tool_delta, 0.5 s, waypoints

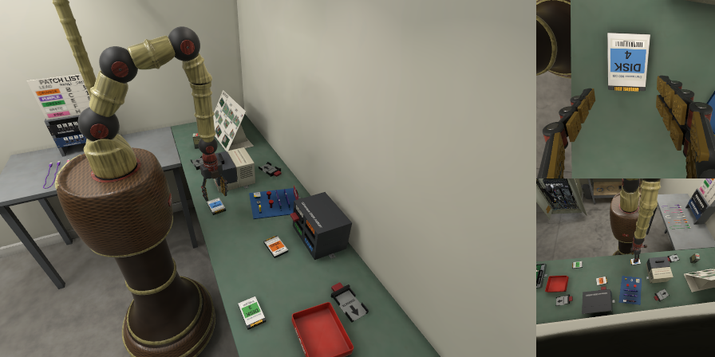R -276 931 1112, -1 100 -1, 85 1 53, 80. Base. Camera 1036, -1 60 80, 100 2 0

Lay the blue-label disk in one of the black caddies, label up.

R521505551499500509500 B500500500
